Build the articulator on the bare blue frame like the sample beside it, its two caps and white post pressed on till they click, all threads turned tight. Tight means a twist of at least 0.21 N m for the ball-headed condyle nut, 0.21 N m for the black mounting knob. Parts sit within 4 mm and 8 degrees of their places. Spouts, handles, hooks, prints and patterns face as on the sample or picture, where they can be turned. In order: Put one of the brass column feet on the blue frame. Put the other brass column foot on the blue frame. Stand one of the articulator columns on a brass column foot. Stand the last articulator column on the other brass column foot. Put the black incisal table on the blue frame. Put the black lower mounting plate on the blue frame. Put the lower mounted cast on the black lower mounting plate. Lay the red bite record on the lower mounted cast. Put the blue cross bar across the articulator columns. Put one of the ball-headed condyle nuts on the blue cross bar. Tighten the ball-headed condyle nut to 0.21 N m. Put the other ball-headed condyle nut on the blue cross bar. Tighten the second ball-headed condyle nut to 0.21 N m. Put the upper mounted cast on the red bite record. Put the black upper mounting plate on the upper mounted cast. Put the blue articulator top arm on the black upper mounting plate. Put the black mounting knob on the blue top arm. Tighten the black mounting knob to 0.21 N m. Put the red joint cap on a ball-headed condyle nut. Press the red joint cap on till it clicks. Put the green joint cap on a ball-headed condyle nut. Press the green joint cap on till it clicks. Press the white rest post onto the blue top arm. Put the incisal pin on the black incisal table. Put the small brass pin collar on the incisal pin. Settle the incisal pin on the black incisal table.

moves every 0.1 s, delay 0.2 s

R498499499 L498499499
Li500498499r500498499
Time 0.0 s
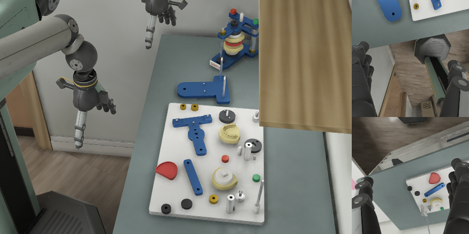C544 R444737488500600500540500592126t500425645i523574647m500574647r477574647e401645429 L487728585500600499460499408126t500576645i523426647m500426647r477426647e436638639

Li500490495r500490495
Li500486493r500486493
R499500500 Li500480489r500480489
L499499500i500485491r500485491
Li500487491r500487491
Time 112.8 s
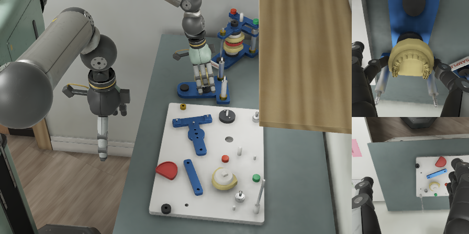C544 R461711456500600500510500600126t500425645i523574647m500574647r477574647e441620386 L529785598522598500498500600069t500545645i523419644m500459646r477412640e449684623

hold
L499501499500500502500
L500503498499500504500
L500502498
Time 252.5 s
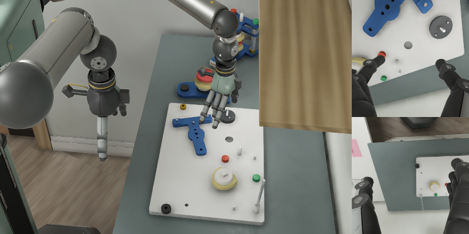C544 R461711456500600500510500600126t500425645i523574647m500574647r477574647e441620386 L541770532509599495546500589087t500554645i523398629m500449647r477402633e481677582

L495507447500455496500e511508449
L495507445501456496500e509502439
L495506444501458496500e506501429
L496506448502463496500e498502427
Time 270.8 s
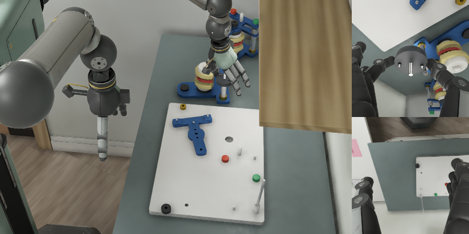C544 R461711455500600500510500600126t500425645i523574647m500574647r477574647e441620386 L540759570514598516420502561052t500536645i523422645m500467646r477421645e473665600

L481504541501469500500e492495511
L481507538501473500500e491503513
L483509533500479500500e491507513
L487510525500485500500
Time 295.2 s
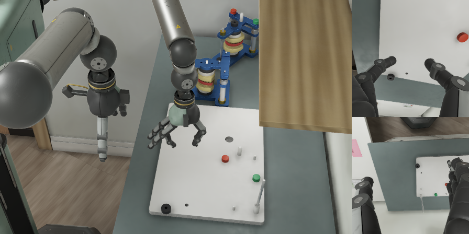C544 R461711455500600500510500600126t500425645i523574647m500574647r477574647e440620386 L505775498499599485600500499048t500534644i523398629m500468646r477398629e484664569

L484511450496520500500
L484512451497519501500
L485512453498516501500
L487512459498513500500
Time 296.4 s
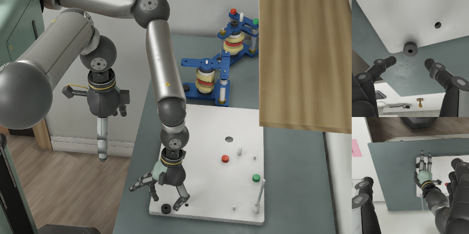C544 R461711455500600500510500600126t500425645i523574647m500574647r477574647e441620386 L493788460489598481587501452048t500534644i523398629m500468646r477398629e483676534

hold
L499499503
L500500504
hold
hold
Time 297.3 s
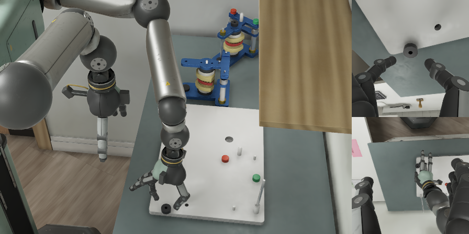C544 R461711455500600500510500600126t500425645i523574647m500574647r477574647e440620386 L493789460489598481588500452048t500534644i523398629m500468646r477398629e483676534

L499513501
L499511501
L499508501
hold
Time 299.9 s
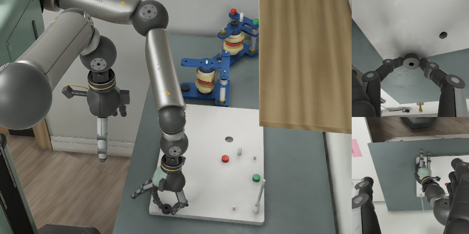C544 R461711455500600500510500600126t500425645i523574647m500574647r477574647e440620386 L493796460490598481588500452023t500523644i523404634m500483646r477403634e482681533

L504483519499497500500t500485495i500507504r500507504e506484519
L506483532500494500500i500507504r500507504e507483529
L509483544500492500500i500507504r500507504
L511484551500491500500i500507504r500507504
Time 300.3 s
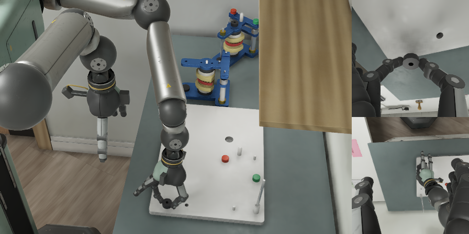C544 R461711455500600501510500600126t500425645i523574647m500574647r477574647e440620386 L494790466491598480589499454022t500522644i523412640m500482646r477412640e485674542

L512485553500490500500i500507503r500507504
L511485554500489500500
L511485553500489500500
Re502501501 L512485553500488500500e491486545
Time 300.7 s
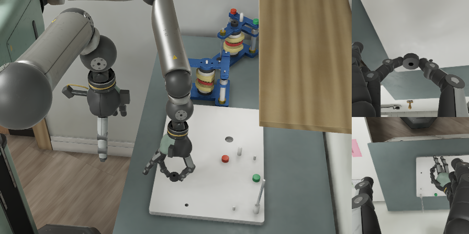C544 R461711455500600500510500600126t500425645i523574647m500574647r477574647e440620386 L500784487494598479595499468022t500522644i523421644m500482646r477420644e485669564

L512485553500487500500
L512485553500487500500
L512485553501487500500
L512485553501486500500
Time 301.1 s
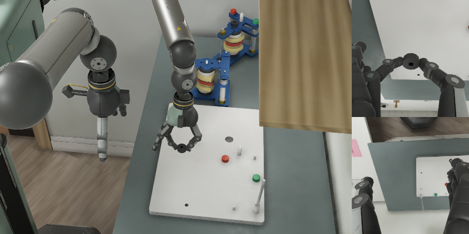C544 R461711455500600500510500600126t500425645i523574647m500574647r477574647e440620386 L506777510498598478599499486022t500522644i523423645m500482646r477421645e480663585

L511485552500486500500
L511485553500486500500
L512485552500487500500e477500533
L512485552500487500500
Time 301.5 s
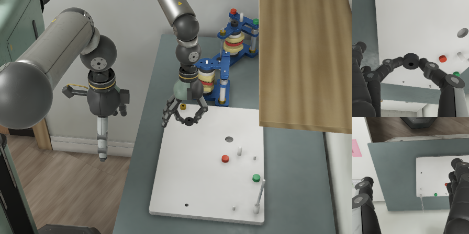C544 R461711455500600500510500600126t500425645i523574647m500574647r477574647e441620386 L512771534503598478600499507022t500522644i523423645m500482646r477421645e470660603

L512485553500487500500
L512484551501488500500
L512484551501488500500
L513484552500488500500
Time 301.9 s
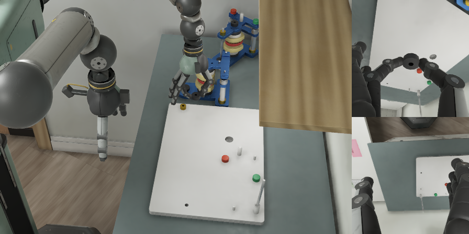C544 R461711456500600500510500600126t500425645i523574647m500574647r477574647e441620386 L518765557507598479596499527022t500522644i523423645m500482646r477421645e460659615

L512485552500489500500
L512485550501490500500
L510488544501492500500
L508492538500493500500
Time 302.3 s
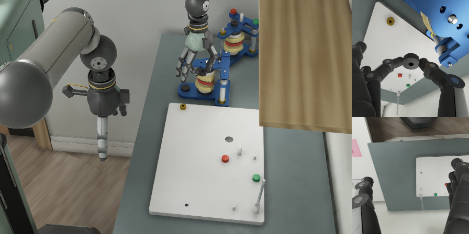C544 R461711456500600500510500600126t500425645i523574647m500574647r477574647e441620386 L525758580510598481590499543022t500522644i523423645m500482646r477421645e453659622

L505500525500495499500
L503506514501497499500
L501505506
L499501500
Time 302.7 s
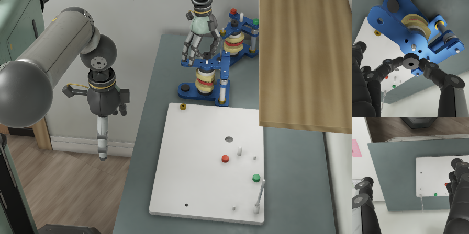C544 R461711456500600500510500600126t500425645i523574647m500574647r477574647e441620386 L529757595512597481586499551022t500522644i523423645m500482646r477421645e451660623

hold
hold
hold
hold
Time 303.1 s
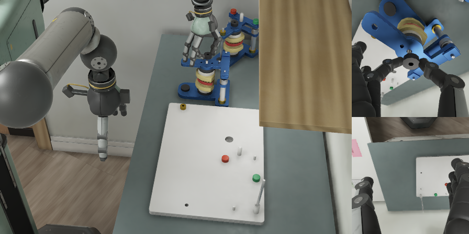C544 R461711456500600500510500600126t500425645i523574647m500574647r477574647e441620386 L529758596513598482586498551022t500522644i523423645m500482646r477421645e451660623

L499499498
L499499497
hold
hold
hold
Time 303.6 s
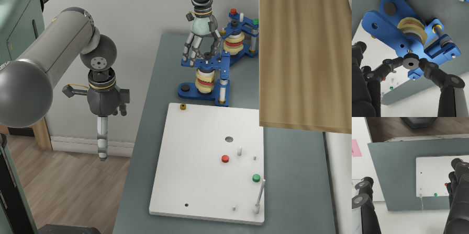C544 R461711456500600500510500600126t500425645i523574647m500574647r477574647e441620386 L529758595513598482586498551022t500522644i523423645m500482646r477421645e451660623

L498501498499500501500
L498503498
L498503499499500501500
L499502499
L499502499
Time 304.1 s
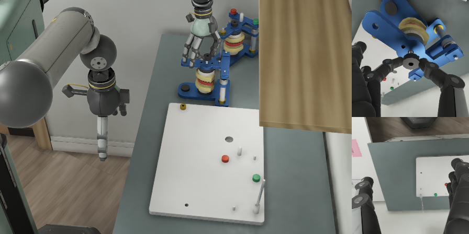C544 R461711456500600500510500600126t500425645i523574647m500574647r477574647e441620386 L529759595511598481586500551022t500522644i523423645m500482646r477421645e452661623

L498503499
L498503499
L498503499
L499502499
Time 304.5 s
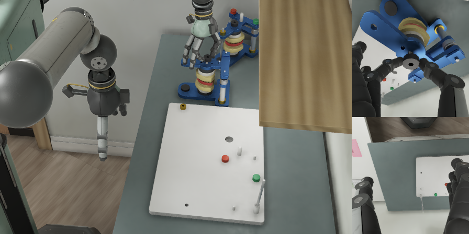C544 R461711456500600500510500600126t500425645i523574647m500574647r477574647e441620386 L529761595511597481586500551022t500522644i523423645m500482646r477421645e452661622

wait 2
Lt500489496m500517493
Lt500496499m500506498
Lt500501500m500499500
hold
Lt500501500
Lt500501500m500500499
Lt500503500i500497499m500497500r500497499
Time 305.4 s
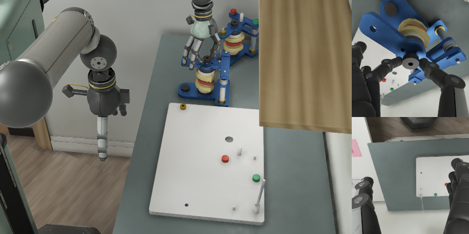C544 R461711456500600500510500600126t500425645i523574647m500574647r477574647e441620386 L529761595511598481586501551027t500524644i523423645m500480646r477421645e452661622

Lt500508500i500490495m500491500r500490495
Lt500508500i500486493m500491500r500484490
Lt500505500i500486492m500494500r500486490
L498497499t500501500i500487492r500488491
L498492499500499500500i500489492r500491493
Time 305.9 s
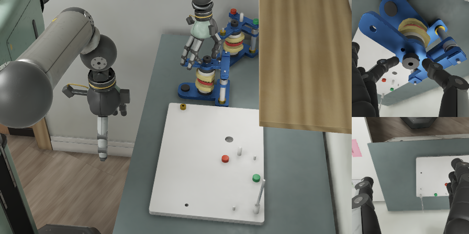C544 R461711456500600500510500600126t500425645i523574647m500574647r477574647e441620386 L529762595511598481586501551042t500531644i523409638m500471646r477408637e452661622

L499486499501497500500i500492494r500494495
L499483499503488501500r500496497
L499482498504478503500i500498498
L499482498505469504500
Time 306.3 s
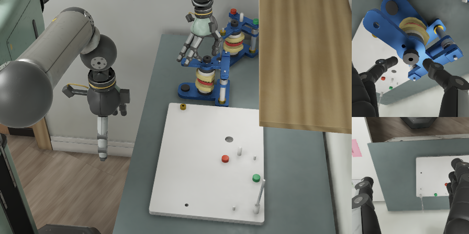C544 R461711456500600500510500600126t500425645i523574647m500574647r477574647e441620386 L529757595512598483581500558042t500531644i523399631m500471646r477399630e451660623

L500485498505464505500i500498498
L500495498505462507500i500497497
L500506498504464508500
L500512498503467506500
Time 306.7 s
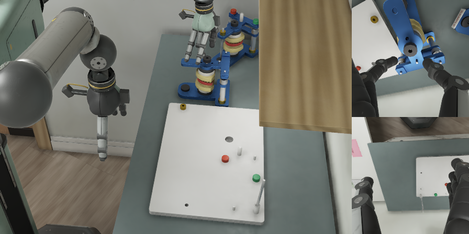C544 R461711456500600500510500600126t500425645i523574647m500574647r477574647e441620386 L529752595509599496543500590042t500531644i523400631m500471646r477397629e455659620

L500514499502473505500e516506486
L499513500501481504500e513505488
L498510499500488502500e509505491
L498506499500494501500
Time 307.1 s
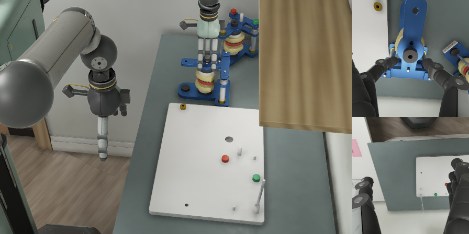C544 R461711456500600500510500600126t500425645i523574647m500574647r477574647e441620386 L529758595501600501503499600042t500531644i523400631m500471646r477397629e461661614

hold
hold
hold
L498502499t500498501i500498498m500503501
L498505499499500500500t500496501m500504501
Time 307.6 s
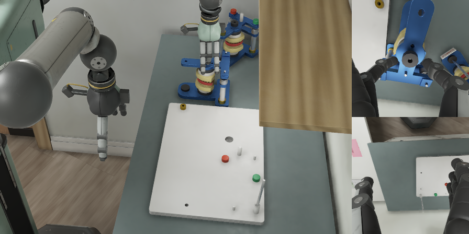C544 R461711456500600500510500600126t500425645i523574647m500574647r477574647e440620386 L529760595500600501498499600042t500531644i523400631m500471646r477397629e462662613

Lt500496500m500504500
Lt500495500m500506500
Lt500495500m500506500
Lt500495500m500505500
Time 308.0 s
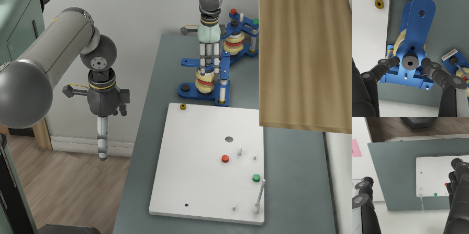C544 R461711456500600500510500600126t500425645i523574647m500574647r477574647e440620386 L529761595500600500498500600034t500527645i523400632m500475647r477397629e462663613

Lt500495500m500506500
Lt500499500m500502500
Lt500494498i500498498m500511496r500501501
L498499499500503500500t500488496i500501501m500520492r500505504
L498499499500519500500t500484494i500505504m500525489r500506505
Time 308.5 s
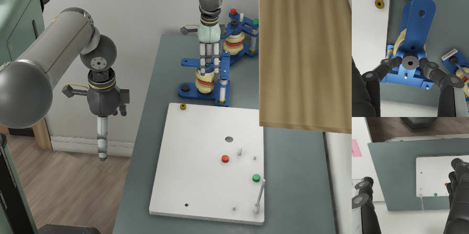C544 R461711456500600500510500600126t500425645i523574647m500574647r477574647e441620386 L529761595500600500498500600027t500524645i523400632m500479647r477397629e462663614

L499499499500537499500i500506505r500506505
L499499499500550499500t500484494i500507505m500524490r500506505
L499499499500556500500r500506505e504491495
L499499499500559501500i500504503r500507505
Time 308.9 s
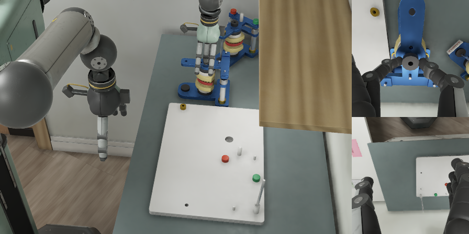C544 R461711456500600500510500600126t500425645i523574647m500574647r477574647e441620386 L529762595501600500535500594024t500522645i523406636m500480646r477403634e462661614

L499499499500559500500i500505503
L499499499499558500500
L499499499499558500500i500502501r500503502e504498495
L499499499500559500500i500503502e503502497
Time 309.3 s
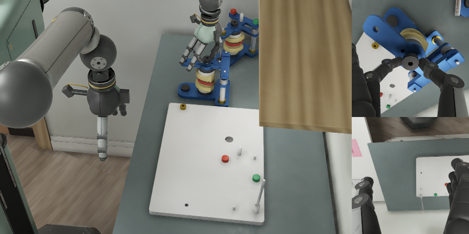C544 R461711456500600500510500600126t500425645i523574647m500574647r477574647e441620386 L529762595500600499595500533024t500522644i523412640m500481646r477411640e463658612

L499499499500559500500e502504499
L499499499500559500500
L499499499500558500500i500501500e503502497
L498499498500559500500
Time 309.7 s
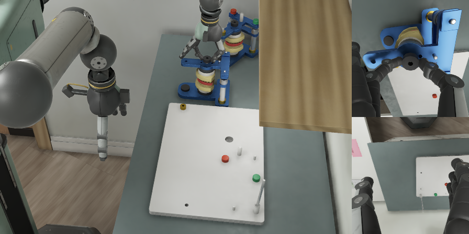C544 R461711456500600500510500600126t500425645i523574647m500574647r477574647e441620386 L529762595499600499585500448024t500522644i523415642m500481646r477413641e464658611

L498499499499558500500e502502498
L499499499499554500500i500502501
L499499499500546500500i500504502
L498498499500527500500
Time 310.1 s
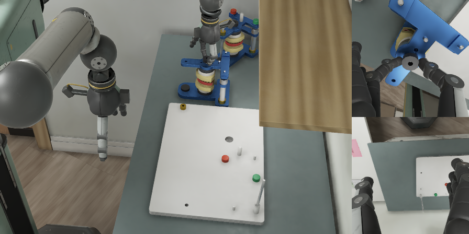C544 R461711456500600500510500600126t500425645i523574647m500574647r477574647e441620386 L529762595499600500515500401024t500522644i523416642m500481646r477413641e464658611

L498499499500509500500
L499499499
Li500502501
Lt500488496m500519493
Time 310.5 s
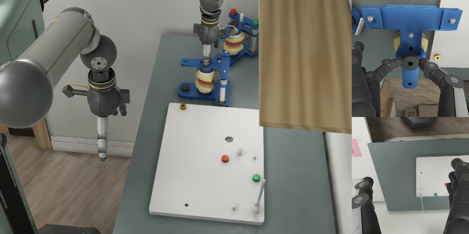C544 R461711456500600500510500600126t500425645i523574647m500574647r477574647e441620386 L529762595499600500481500402024t500522644i523420644m500480646r477413641e464657611

Lt500496499i500501500m500507498
L498498499500497500500t500501500i500499499m500499500
L498498499500484499500
L498498499500470499500t500501500
L498497500500458499500t500501500i500499500m500500499
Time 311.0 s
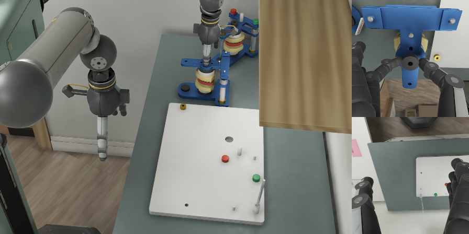C544 R461711456500600500510500600126t500425645i523574647m500574647r477574647e441620386 L529762595499600500486500401027t500523645i523421644m500478647r477413641e463657611

L498498500500451499500t500503500m500498500
L498499499500448500500t500505500i500493496m500494500r500495496
L499499498500446500500i500486492r500492494
L499499499501445500500i500486492r500488491
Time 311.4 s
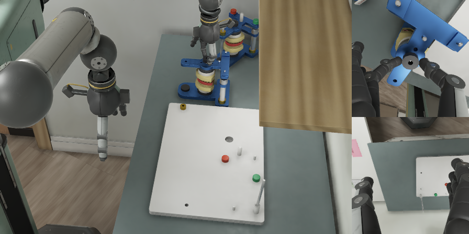C544 R461711456500600500510500600126t500425645i523574647m500574647r477574647e441620386 L529761595500600500549499413030t500525645i523419644m500477646r477413641e462661613

L498499499501446500500t500502500i500488491r500489492
L498498499501446499500r500492494
L498499499500446500500i500492493r500496496e502502498
L499499499500445500500r500498498e504499496
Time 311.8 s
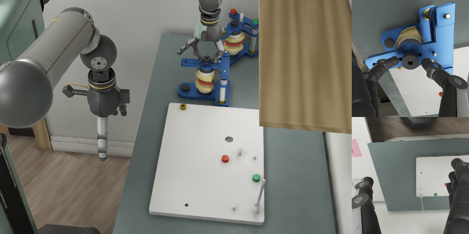C544 R461711456500600500510500600126t500425645i523574647m500574647r477574647e441620386 L529761595500600500597500477038t500529645i523405635m500473647r477401632e461665614

L500498499501445500500r500498498
L499498499501445500500i500496496r500497498e504498496
L498499499500445500500i500497497r500496496
L499499499501446499500i500497497r500498498e502500498
